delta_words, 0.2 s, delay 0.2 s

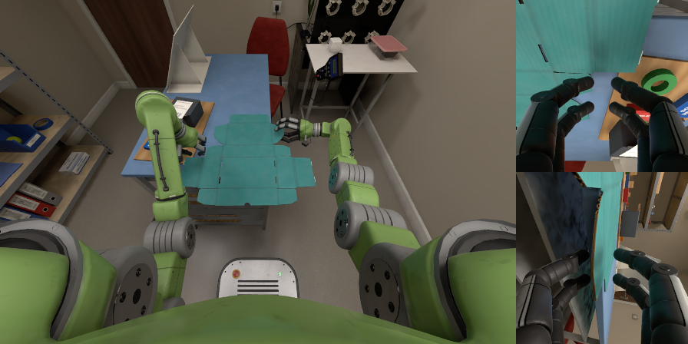R 95 564 587, -96 21 20, -22 -98 0, 29, tips 18 -23 146, 18 22 146, -18 22 146, -18 -24 147. L -238 499 424, 0 94 34, -100 0 0, 20, tips 18 18 147, 18 -18 147, -18 -18 147, -18 18 147. Base. Head 0 57. Camera 1410, 0 84 54, 100 0 0

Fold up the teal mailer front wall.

R right 22 near 6 open 27t500486501i500514500m500514500r500488500 L right 0 open 1t500500500i500500500m500500500r500500500 B500500500
